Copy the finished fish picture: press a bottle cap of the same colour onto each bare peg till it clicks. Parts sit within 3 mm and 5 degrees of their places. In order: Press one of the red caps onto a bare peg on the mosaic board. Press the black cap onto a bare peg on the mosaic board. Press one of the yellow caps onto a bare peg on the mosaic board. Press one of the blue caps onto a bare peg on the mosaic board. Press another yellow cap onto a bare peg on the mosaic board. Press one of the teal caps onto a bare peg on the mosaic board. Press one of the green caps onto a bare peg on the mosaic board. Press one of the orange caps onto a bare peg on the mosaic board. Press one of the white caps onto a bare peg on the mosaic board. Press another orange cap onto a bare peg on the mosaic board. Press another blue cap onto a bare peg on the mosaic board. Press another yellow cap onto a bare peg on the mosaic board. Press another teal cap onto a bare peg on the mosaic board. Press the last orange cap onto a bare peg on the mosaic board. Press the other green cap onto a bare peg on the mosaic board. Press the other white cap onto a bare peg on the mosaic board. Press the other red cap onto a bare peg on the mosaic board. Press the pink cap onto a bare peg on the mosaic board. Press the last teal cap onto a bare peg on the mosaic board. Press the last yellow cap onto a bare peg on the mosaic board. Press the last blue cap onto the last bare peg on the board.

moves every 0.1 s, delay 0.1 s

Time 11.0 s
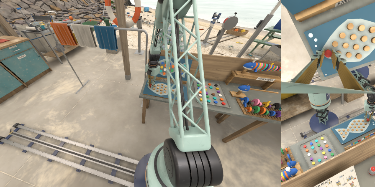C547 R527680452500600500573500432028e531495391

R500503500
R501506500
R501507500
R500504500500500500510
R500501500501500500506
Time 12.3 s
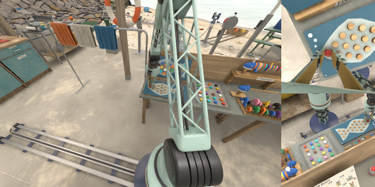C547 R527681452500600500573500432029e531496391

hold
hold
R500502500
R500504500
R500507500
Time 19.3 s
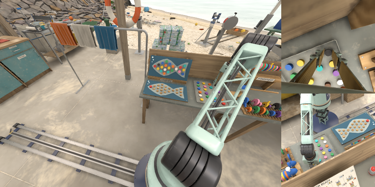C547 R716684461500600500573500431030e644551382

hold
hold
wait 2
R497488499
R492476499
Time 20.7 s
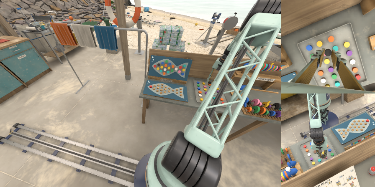C547 R685670456502600502573500431029e625517378

R442500493
R442500494
R442500495
R443500496
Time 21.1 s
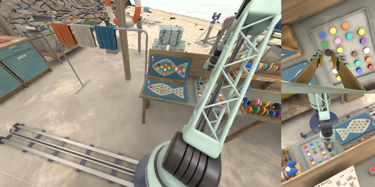C547 R661670453501600501573500431029e613506378

R443500497
R443500497
R443500497
R442500498
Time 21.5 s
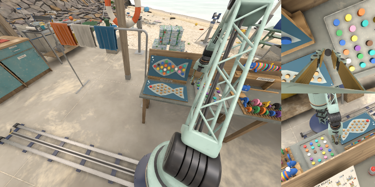C547 R638670451501600501573500431029e599498379

R442501499
R443500500
R443500501
R442500501
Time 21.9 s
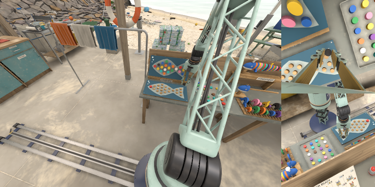C547 R614670450501600501573500431029e585493381

R442500502
R443500503
R443500503
R442500504
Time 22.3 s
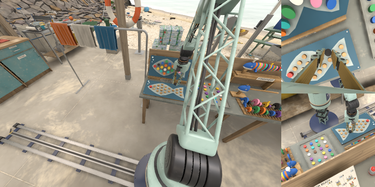C547 R590670450501600500573499431029e571490382

R442500505
R443500505
R443500506
R443502507
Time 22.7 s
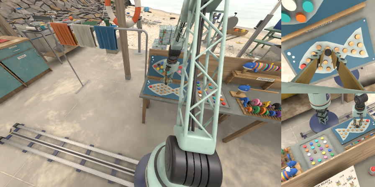C547 R566670451501600500573499431029e556488384

R447505508
R453509507
R466513505
R480515503
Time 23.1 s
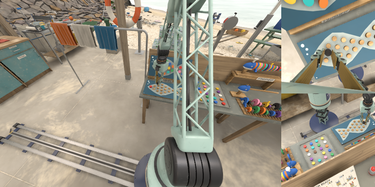C547 R544671454501600500573499431029e542490387

R492511502
hold
hold
hold
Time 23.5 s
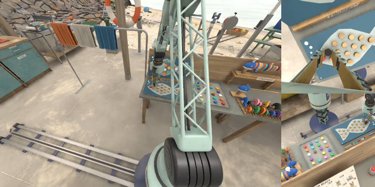C547 R538676455500600500573500431029e539493389

R500505500
R500509500
R500510500
R500507500
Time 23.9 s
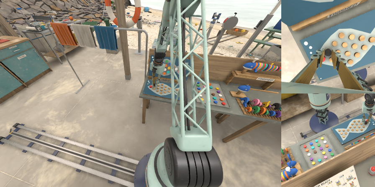C547 R538677455500600500573500431029e539494390

R500505500
R500505500
hold
hold
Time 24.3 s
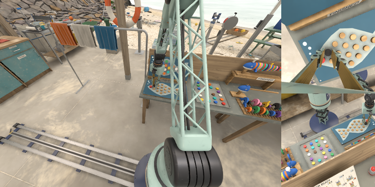C547 R538680455500600500573500431029e539496392

hold
R500503500
R500506500
R500507500
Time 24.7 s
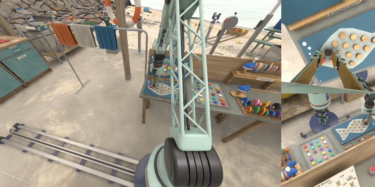C547 R538681455500600500573500431029e539496392

R500507500
hold
hold
R500502500
R500498500
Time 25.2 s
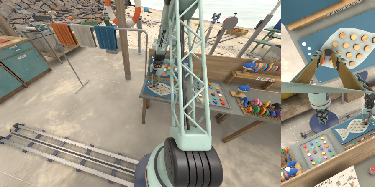C547 R538681455500600500573500431029e539497393

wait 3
R500498500500500500510
R500498500500500500505
hold
hold
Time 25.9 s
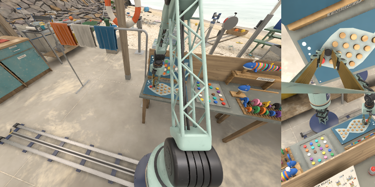C547 R538681455500600500573500431036e539496392

R500495500
R500486500
R506478497500500500511
R517477493
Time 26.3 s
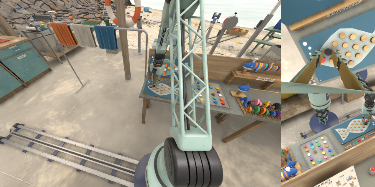C547 R538678455500600500573500431035e539494390

R531481488
R543487482
R550494479
R552498478
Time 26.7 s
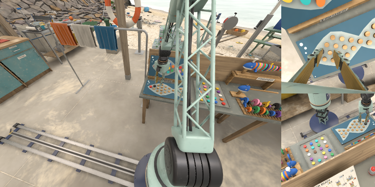C547 R550670450500600501573501431046e546487384

R553500478
R552501478
R552500477
R552500478
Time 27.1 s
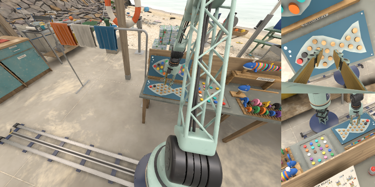C547 R571670441499600501573502431046e561485380

R552500478
R552501478
R552501478
R553500477
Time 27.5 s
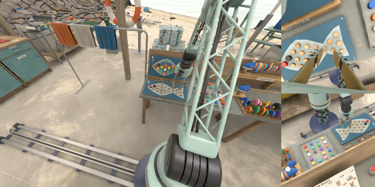C547 R593670432498600501573502431046e576483374

R553500477
R553500478
R552501478
R552501478
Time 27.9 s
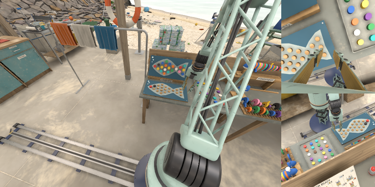C547 R615670423498600501573502431046e590483368

R552501478
R552502478
R550506479
R547511481
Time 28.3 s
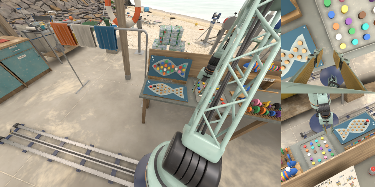C547 R637670414498600501573502431046e604485362

R536516486
R521519491
R510516496
hold
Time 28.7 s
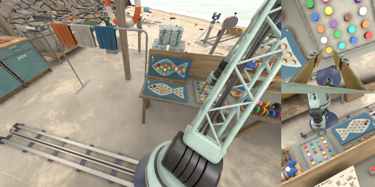C547 R652676407498600500573502431046e616490360

hold
R499500501
hold
hold
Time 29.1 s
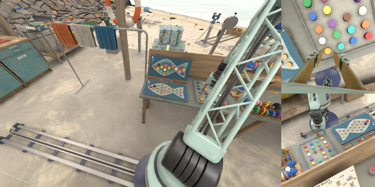C547 R653678407499600500573501431046e616491361

R499507501
R498513501
R499515501
R500510500500500500460
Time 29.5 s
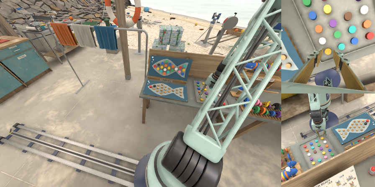C547 R652681407500600500573500431046e617493362

R500506500500500500460
R500504500500500500460
R500501500500500500460
hold
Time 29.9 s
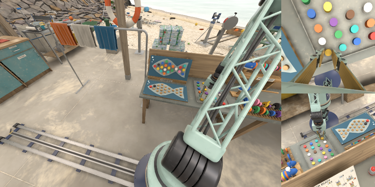C547 R652684407500600500573500431030e618495364

hold
hold
hold
R498489501
R494478502
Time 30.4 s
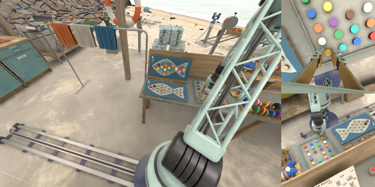C547 R652684407499600500573500431029e618495364

R481468505
R469469510
R457478513
R452488516
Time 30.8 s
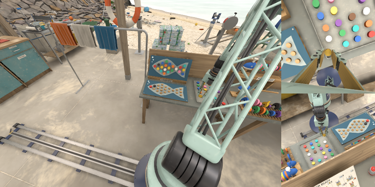C547 R643671410500600500573500431029e610487361

R449497517
R448499516
R448501516
R448501516
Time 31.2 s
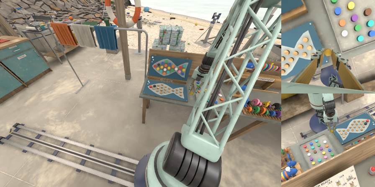C547 R622670417501600499573499431029e595483365

R448500517
R448500517
R448500516
R448501516
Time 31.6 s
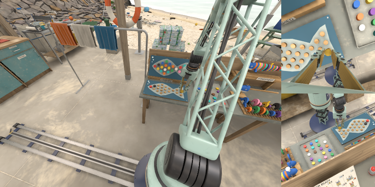C547 R600670423501600499573499431029e581481370

R448501516
R448501517
R448500517
R448500516
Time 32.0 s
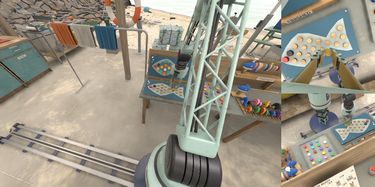C547 R579670430501600499573499431029e567481375

R448500516
R449500517
R449501517
R448503517
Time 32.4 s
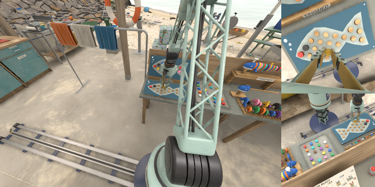C547 R557669437501600499573499431029e553482378

R451506515
R457509514
R470514510
R482515507
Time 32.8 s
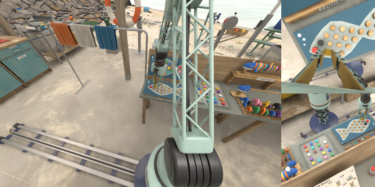C547 R538672442501600499573498431029e539485382

R493511503
R498504501501500501500
hold
hold
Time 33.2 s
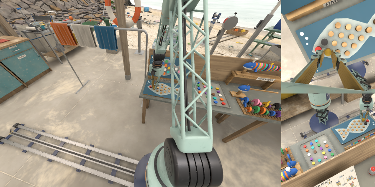C547 R535676444500600500573500432029e537489385

R501505501
R501510500
R501511500
R500509500
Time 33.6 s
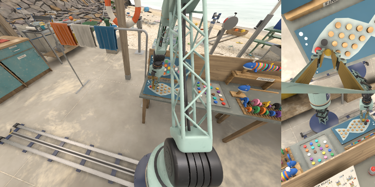C547 R535678443500600500573500432029e537490386

R500508500
R500509500
R500508500
R500508500
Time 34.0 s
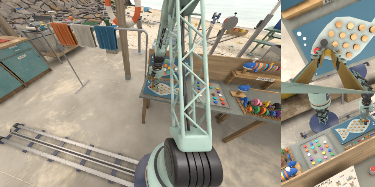C547 R535681444500600500573500432029e537492388

hold
R501508500
hold
hold
R500503500
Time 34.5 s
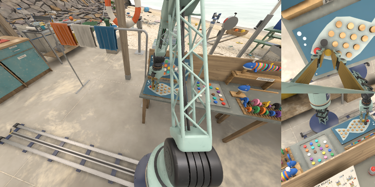C547 R535681444500600500573500432029e537492389

R500498500
hold
hold
hold
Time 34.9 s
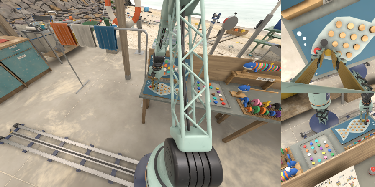C547 R535681443500600500573500432029e537492388

R501498500500500500510
R501498500500500500506
hold
R500498500
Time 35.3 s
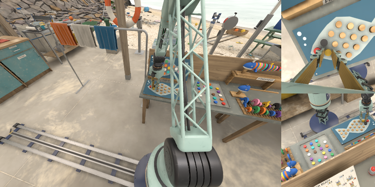C547 R535681444499600500573500432035e537492388

R500495500
R500486500
R507479500500500500511
R519477500
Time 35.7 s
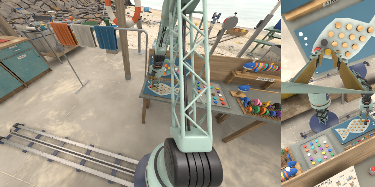C547 R536677444500600500573500432035e537490386

R534481501
R547488501
R555495502
R558499502
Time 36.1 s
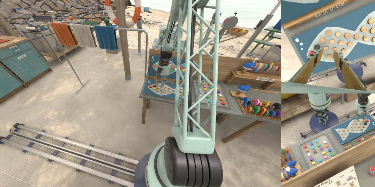C547 R551670444499600500573501432046e546485382

R558499501
R558500501
R557500502
R557501502
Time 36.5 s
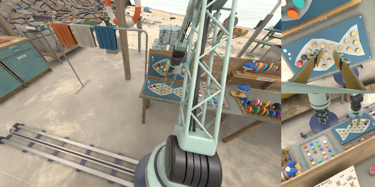C547 R575669445498600500573502432046e562486381

R558501501
R558501501
R557501501
R557501501
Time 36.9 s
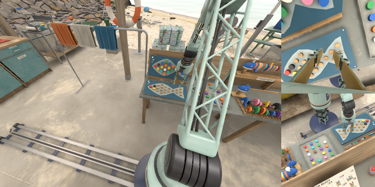C547 R599670446498600500573502432046e577489380

R558500502
R558501502
R557501502
R557500501
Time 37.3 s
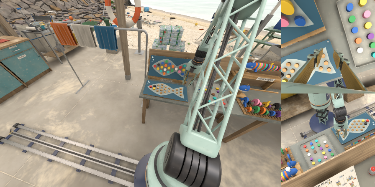C547 R623670446498600500573501432046e591494379

R557501501
R558502502
R555506502
R551511502
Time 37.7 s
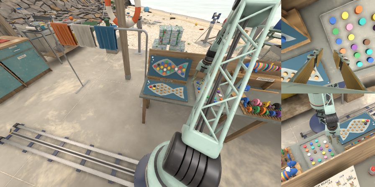C547 R647670447498600500573501432046e605500377

R539516501
R523520501
R509516501
R502509501
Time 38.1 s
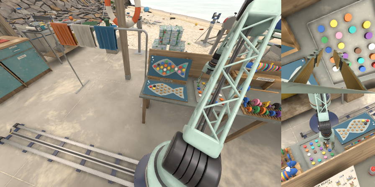C547 R661677447498600500573501432046e616508378

hold
hold
R499507500
R500513500
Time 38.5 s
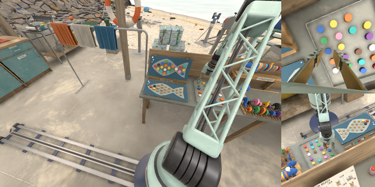C547 R662678448499600500573501432046e616509379

R500515500
R500511500500500500460
R500506500500500499460
R500504500500500499460
